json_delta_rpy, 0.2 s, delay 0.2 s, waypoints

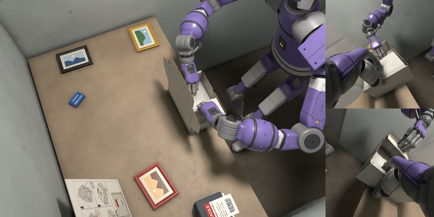R 416 -86 818, 15 2 -99, 3 100 2, 58, tips 15 11 124, 21 85 126, 4 83 125, -12 79 122. L 432 114 895, 1 -19 -98, 1 98 -19, 34, tips 15 -22 124, 21 -72 125, 4 -71 125, -13 -72 122. Base. Camera 835 549 2092, -18 -41 -90, -91 41 0

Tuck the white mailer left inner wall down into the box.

{"right": {"position": {"x": -0.1, "y": -0.2, "z": -4.0}, "rotation": {"roll": -0.3, "pitch": 0.0, "yaw": -0.1}, "grip": 0.59, "thumb": {"thumb_x": 0.1, "thumb_y": 0.4, "thumb_z": 0.1}, "index": {"index_x": 0.6, "index_y": -0.8, "index_z": 0.2}, "middle": {"middle_x": 0.0, "middle_y": 0.2, "middle_z": 0.0}, "ring": {"ring_x": 0.0, "ring_y": 0.5, "ring_z": 0.0}}, "left": {"position": {"x": -1.6, "y": 2.7, "z": 1.0}, "rotation": {"roll": 0.1, "pitch": 0.1, "yaw": 0.0}, "grip": 0.34, "thumb": {"thumb_x": 0.4, "thumb_y": -1.8, "thumb_z": -0.1}, "index": {"index_x": 0.1, "index_y": -1.1, "index_z": 0.7}, "middle": {"middle_x": 0.0, "middle_y": -3.0, "middle_z": 0.0}, "ring": {"ring_x": 0.0, "ring_y": -1.3, "ring_z": 0.0}}, "base": {"forward": 0.2, "left": -0.3, "turn_left": 0.0}}
